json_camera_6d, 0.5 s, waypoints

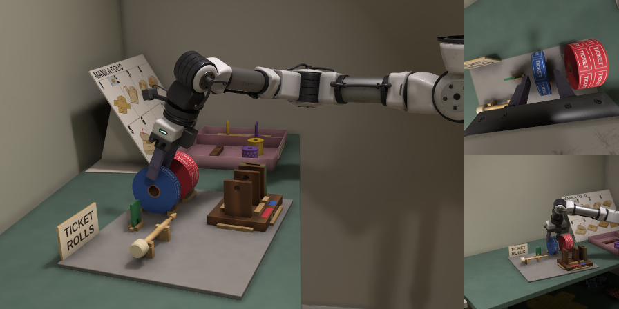R -153 30 993, -37 84 40, 32 -29 90, 47. Camera 429, -2 -95 -30
{"arm": {"position": [-0.153, 0.030, 0.993], "rotation": [-0.871, -0.464, 0.160, 0.318, -0.285, 0.904], "gripper": 0.047}}

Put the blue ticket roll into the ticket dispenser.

{"arm": {"position": [-0.153, 0.032, 0.993], "rotation": [-0.871, -0.465, 0.160, 0.318, -0.285, 0.904], "gripper": 0.019}}
